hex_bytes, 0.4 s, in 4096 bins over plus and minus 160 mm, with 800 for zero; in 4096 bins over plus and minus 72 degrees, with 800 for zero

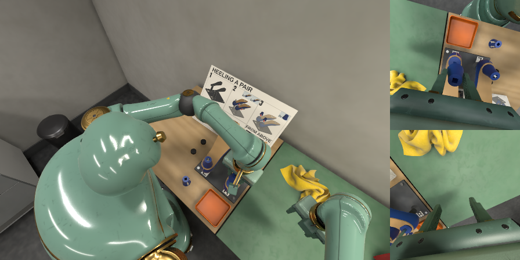R 323 642 51, 1 100 0, 52 0 -86, 66. L 134 620 190, 0 100 1, -74 -1 68, 36. Base. Camera 1622, -1 85 52, 100 1 0

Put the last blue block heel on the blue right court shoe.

80080080080080080065C8077F187B803815801FFF800800800
